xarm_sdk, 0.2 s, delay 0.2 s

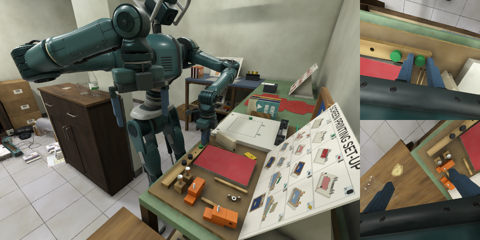R 348 -431 281, 1 1 -100, 41 91 1, 110. L 371 -97 41, 1 0 -100, -1 100 0, 26. Base. Camera 652 -701 450, -52 74 -42, 82 57 -1
right.set_servo_cartesian([347.7, -431.1, 281.3, 179.2, 0.1, 155.7])
right.set_gripper_position(850)
left.set_servo_cartesian([371.0, -96.5, 40.6, 179.9, 0.4, -179.6])
left.set_gripper_position(197)
base.move(0.0, 0.0, 0.0)

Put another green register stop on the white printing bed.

right.set_servo_cartesian([347.7, -431.0, 281.4, 179.2, 0.1, 155.7])
left.set_servo_cartesian([371.2, -96.6, 40.6, 179.9, 0.4, -179.6])
left.set_gripper_position(3)
base.move(-0.2, 0.0, 0.0)
